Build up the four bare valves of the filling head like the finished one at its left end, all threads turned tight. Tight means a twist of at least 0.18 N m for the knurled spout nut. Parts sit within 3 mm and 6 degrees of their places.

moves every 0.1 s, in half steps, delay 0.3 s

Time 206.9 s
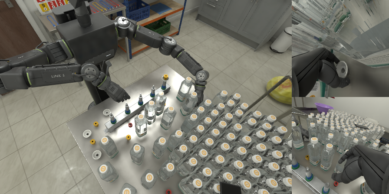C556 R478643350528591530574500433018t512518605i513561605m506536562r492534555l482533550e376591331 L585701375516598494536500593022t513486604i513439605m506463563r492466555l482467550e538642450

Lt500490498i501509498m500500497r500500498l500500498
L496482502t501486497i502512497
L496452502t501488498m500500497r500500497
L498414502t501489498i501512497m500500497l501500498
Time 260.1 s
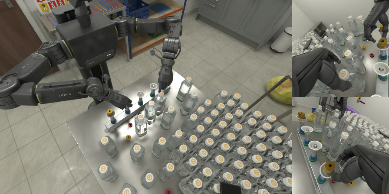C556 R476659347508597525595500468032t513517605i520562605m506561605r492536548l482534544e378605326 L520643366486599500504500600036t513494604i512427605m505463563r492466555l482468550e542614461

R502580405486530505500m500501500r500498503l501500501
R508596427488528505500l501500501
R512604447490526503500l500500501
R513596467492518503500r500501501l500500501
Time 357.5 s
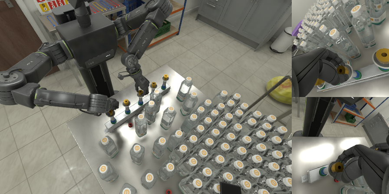C556 R457663339495599486533515593021t512522604i520556606m505555605r492533552l483533547e385600327 L496663370489599509423486562020t514477605i520445605m505444606r492466552l483466547e518577434

R500498498502656498500e452500508 L498498502498656502500t498487496r500500498
R500498500500656498500 L498498502496656500500r500499498l500499498
R498498500500656496500r500501499l500501499 L498498500496656502500
R498498500498658496500 L498498502498656502500
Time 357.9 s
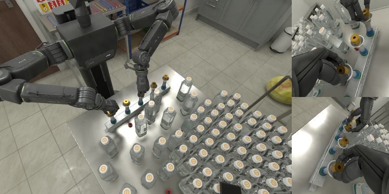C556 R457663338485599495592516534021t512522604i521556606m505555605r492533550l482533545e372598329 L495663370500599516498484599020t514477605i520445605m505444606r492467550l482467545e529585446

R498498500498658496500 L498498502498658504500e512586453
R498498500498658498500 L498498502498658504500t497486496r499499499l500499499e495562434
R496498500498656498500t503510498i498491498r500501499e602448520 L498498502500656504500t497487496i499505498m500507497e477530422
R496498500498620500500t501505499i499496499m500497499e588452523 L498498502500620504500t498494499i499502500m500503499r500499500e474506432
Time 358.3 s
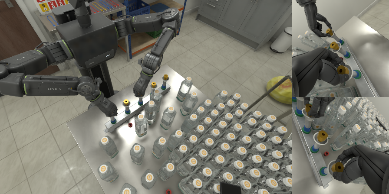C556 R457663339485599506591516461020t512522604i521555605m505556605r492534548l482534544e371594330 L496663371511599512566484573020t514478605i520446605m505445606r492466548l482466543e536600448

R498498500496568500500t501500500i500501500m500501500r500499500 Lt500501500i500499500m500499500r501501501l500501501
R498498502498494500500t500499500r500499501 L498498500500494502500t500501500
R500498504500426500500t501499500i500502500m500502500 L498498498500426500500t499502500i500499500m500498500e509476537
R500500504500378500500t501498500i500503500m500502500e416554477 L498498498500378498500t499502500i500498500m500498500
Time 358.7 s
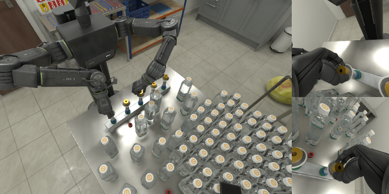C556 R457663338496599515527515405021t511521604i521555606m505556605r492535548l482534543e385586333 L496663371514599499599486494021t515478605i520445605m505444606r492465547l482465542e534607437

R500498504500356498500t500496500i500504500m500504500 L500498498500356500500t499504500i500496500m500496500
R498498504500348498500t500495500i500507500m500506500r500500502l500500502 L500498498498348500500t499505500i500492500m500493500r500500502l501501503e491420555
R500498502500346496500i499505500r499501504l500499503 L500498498498346502500i500494500r499499504l500501503
R500498502500350496500t501498500r499500504l500499505 L500496500496350502500t499502500m500497500r499500504e435366509
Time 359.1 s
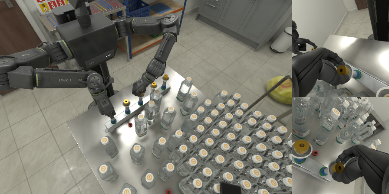C556 R457663339490599512560516421026t512519604i521558606m505559605r492534549l482534543e381587332 L496663370515599505594485531026t514481605i521443605m505442606r492466548l482466544e535603440

R500498502500356496500r500499503 L498496502496358502500m501500499e410362485
R500498502500360496500r500499502l500500503 L500496504498360500500i499500500r500500502l500500501e426402474
R498498502502356496500r500500502 L500498504500356500500r500500502l501500501e467470471
R500498504502350498500 L504498502498350500500l501500501e501524462
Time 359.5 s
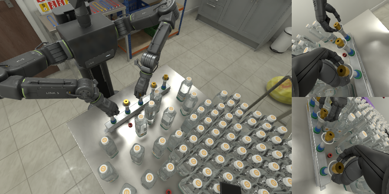C556 R457663339484599501598516493036t512515604i520564606m505564605r491534552l482533547e370597330 L496663370506599514539485591037t514485605i521436605m505436606r492466552l482467546e531588447

R500498506502346498500e571530484 L506498500496346498500r500500502l500500501
R500498506502344498500t500505500i500494500m500495500r500500501l501500501e588510491 L506496500496344498500t499494500i500505500m500505500l500500503
R499498506502344498500e598478502 L502496502498344498500
R496498504502366498500i500494500m500495500e593458512 L496496504500366498500t500494500i500505500
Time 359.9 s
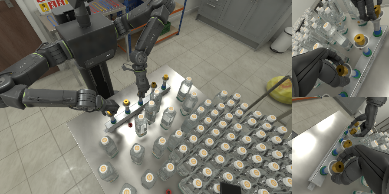C556 R457663338488599490573516566036t512515604i520564606m505564605r492533555l482533549e373604327 L495663371494599515462484591036t513485605i520436605m506437605r492466554l482467548e523578443

R498498504500412500500t500504500i500494500m500495500 L496498504500412498500t500494500i500505500m500505500
Ri500494500m500495500 Lt500500499i500505500m500505500
R500498502498486500500t500503500i500498499m500495500 Li500505500m499500500
Rt500501500i499497499m500499500 Lt500498500i500501500m500501500
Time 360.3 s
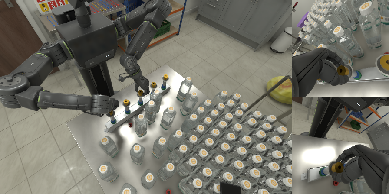C556 R457663339500599486502514599026t513520604i520557606m505559605r492533555l482533550e386603326 L496663370486599505407486535026t513479605i520441605m506441605r492466555l482467550e516577432

Rt500506499i499495499m500498499r500501499l500500499 Lt501492499i500502499m500503499l500500499
R498498502500506500500t500509498i499492498m500496498r500500497l500500498 L498500502500504500500t501488497i499504498m500506498r500500497l501500498
R500498502500544500500e478494500 L500500502500542500500t501490497i499505498
R500498500500592500500t500509498i499492498m500495498l501500498 L500500500500590500500i499506499l501500498
R502498500500630500500r500500498l501500498 L498498500500630500500r500500498l500500498
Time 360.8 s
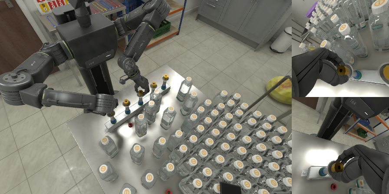C556 R457663339501599486490514599023t513521605i520556606m505556606r492534555l482533550e390600327 L496663370486599503404486524023t512478605i520444606m506442606r492466555l482467550e514577429

R502498500500648500500t502510497i498492498m500495498r500500498 L496498500500648500500t500489498r500500498
R502498498500654500500t503512497i498491498m500494498r500500498l500500498e418492509 L496500500500654500500t500488497m500506498r500500498l500500498e567540577
R502498498500656498500t503513497m500493498r500500498l500500498e425496510 L496500500498656500500t500487497i499506498r500500498
R500498498500656498500r500500498e439502509 L496500500498656500500t500486496i499507498m500507498r500500498l500499498e557562555
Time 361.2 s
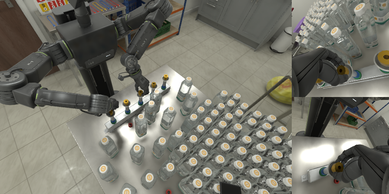C556 R457663339495599486528515595021t511522604i521555606m505556605r492533552l483533548e384599327 L496663370488599509420486558021t513478604i520445605m505443605r492466552l482467548e519578435

R500498498500656496500i498490497r500500498l500500498e458500507 L496498500498654500500r500500498e562592541
R498498498500656496500e480500504 L498498500498654502500r500499498l500499498
R498498498500656496500 L498500502498656502500
R498498498500656496500 L498500502498658502500
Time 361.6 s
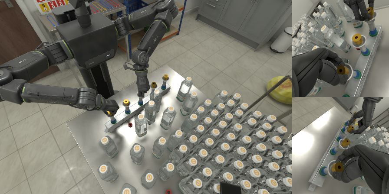C556 R457663338486599492585516550020t512523604i521555606m506556605r492533550l482533546e372598329 L496663370498599515482485597021t513477604i520445605m505443605r492466550l482467546e529585446

R498498498498658498500r500501499l500501499 L496498502498658502500e506576449
R498498498498658498500e591450510 L496498504498658502500t499486496i499506498m500505498r500499499l500499499e488550431
R496498500498652498500t502510498i499492498m499494498e606432525 L496500504500652502500t498489497i499505499m500504499e471510420
R496498500496610498500t501504499i499497499m500498499 L496498502500612502500t499496499i500502499m500502499e470490434
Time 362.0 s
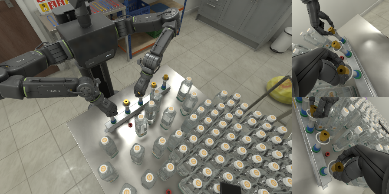C556 R457663338485599505593516467020t512523604i521555606m506556605r492533549l482533544e371596329 L496663370510599512561484577021t514477604i520445605m505444605r492465548l482466544e537602447

R496498500496556500500t501500500i500501500m500501500r500499501l500499501e550460520 L496498502500556502500t500501500i500499500m500499500r500501501l500501501
R498498502498478500500t501499500i500502500m501502500 L498498500502478500500t500501500l500501501
R500498504500414500500t501499500i500503500m500502500 L498498500502414498500t499502500i500498500m500498500e509472541
R500498504500372500500t501498500i500503500m500503500e414554479 L498498498502372498500t499502500i500498500m500497500e509454559
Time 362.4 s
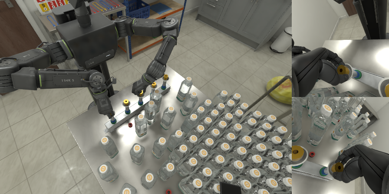C556 R457663338495599515536516408020t511522604i521554606m505555605r492534548l482534543e385588332 L496663370514599500599486504021t514477604i520444605m505444605r492464547l482465543e534606437

R500498504498354500500t500496500i500506500m500505500r500500501 L498498498500354500500t500505500i500495500m500495500
R498498502498348498500t500494500i500507500m500506500r500500503l500500502 L500498498498348500500t499505500i500494500m500495500r500501502l500500501e482408550
R500498502500346498500t500496500i499505500m500504500 L500498500498348502500r500501505l501502503
R500498502500352496500r500501504 L500496500496352502500i500498500l501501505e416352499
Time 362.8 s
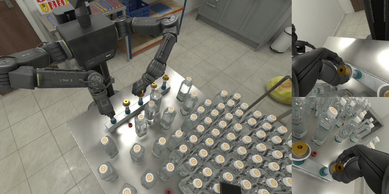C556 R457663339491599513555515418026t512520605i521558606m505558605r492533549l482533544e380589332 L496663370515599504596485525026t514480605i520442605m505442605r492466548l481466544e535602441

R500498502500358496500r500501503l500501503 L498496502496358502500l500500503
R500498502502364496500r500501503 L500496502498364502500r500500502l500500503e372366457
R498498502502366496500l501500503 L502498504500368502500r500500502e416428461
R500498504502366496500r500500502l501499502 L504498502500366500500e479496466
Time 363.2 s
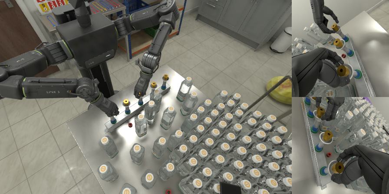C556 R457663339484599502598517487036t512515605i520564606m506564605r492533552l482533546e369597329 L496664370507599513544485588036t513485605i520436605m505437605r492467552l482467547e529585447

R500498506502360498500e563524487 L504500502498360498500e525546464
R502498506500354498500t501504500i500494500m500496500e581512489 L506498501498352498500t500496500i500504500m500504500e534564451
R500498506500348500500t501505500m500495500e596482500 L504496504498348498500t500495500i500505500m500505500
R498498504500360498500t500505500i500493500m500495500e595458510 L500496504498360498500t500495500i500505500m500505500
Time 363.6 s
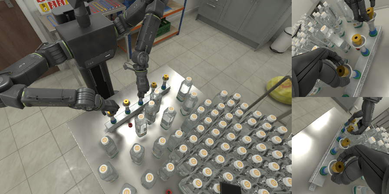C556 R457663338488599491580515558036t512515605i520564606m505564605r492534555l482533549e372605327 L495663370496599515472484595036t513485605i520436605m505437605r492467555l482467549e514569441

R496498502500402500500t500505500i500493500m500495500 L496498504500402498500t499495500i500505500m500505500e474510450
R496498502500448500500t500504500i500493500m500495500 Lt499500500i500505500m500505500
Rt500505500i500498499m500495500 Lt500501500i500505500m500505500
Rt500501500i500495499m500499500 Lt501499500i500501500m500501500
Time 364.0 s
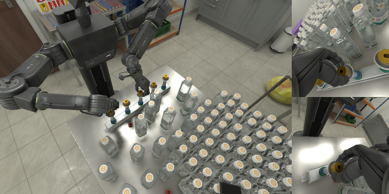C556 R457663339498599486513514598027t513519605i520558606m505559605r492534556l482533550e386604326 L496663370487599507412485545028t513481605i520441605m505441605r492467555l482467550e516576432

Rt500507498i499493498m500498499r499500499 Lt501493499i499502499m500503499
R498498500500502500500t501512497i499490498m500495498r500500497l500500498 Lt501488497i499504498m500505497r500500498l500500498
R498498500500536500500t501514496i498489497m499494497e484492501 L498500502500534500500t501486496i499507498m499507497l501500498
R500498500500582500500l501500498 L498500502500582500500t501488497r500500497
